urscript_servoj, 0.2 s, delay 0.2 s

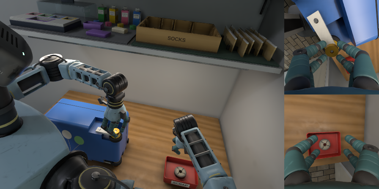R joints 74 72 -79 114 -117 74 -66, 520 -326 163, 42 -8 -90, 31 -92 23, 58, tips 19 -38 131, 19 37 131, -19 37 131, -19 -37 131. L joints 96 9 -86 100 -84 94 85, 370 -52 234, 0 0 -100, 99 -11 0, 22, tips 19 19 131, 19 -19 131, -19 -19 131, -19 19 131. Torso joints 692. Base. Camera -38 -393 774, 72 41 -56, 53 -84 8
servoj([1.2899, 1.2532, -1.3712, 1.9889, -2.0452, 1.2839, -1.1534]) # right
rq_move(122) # right
set_thumb([0.019, -0.038, 0.131]) # right
set_index([0.019, 0.037, 0.131]) # right
set_middle([-0.019, 0.037, 0.131]) # right
set_ring([-0.019, -0.037, 0.131]) # right
servoj([1.6706, 0.1628, -1.4944, 1.7448, -1.4634, 1.6452, 1.4792]) # left
rq_move(205) # left
set_thumb([0.019, 0.019, 0.131]) # left
set_index([0.019, -0.019, 0.131]) # left
set_middle([-0.019, -0.019, 0.131]) # left
set_ring([-0.019, 0.019, 0.131]) # left
set_torso([0.692])
set_base([0.000, 0.000, 0.0000])

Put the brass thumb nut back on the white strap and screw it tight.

rq_move(121) # right
set_middle([-0.019, 0.038, 0.131]) # right
servoj([1.7020, 0.1671, -1.5239, 1.7484, -1.4384, 1.6149, 2.4809]) # left
rq_move(206) # left
set_base([0.000, 0.000, 0.0001])
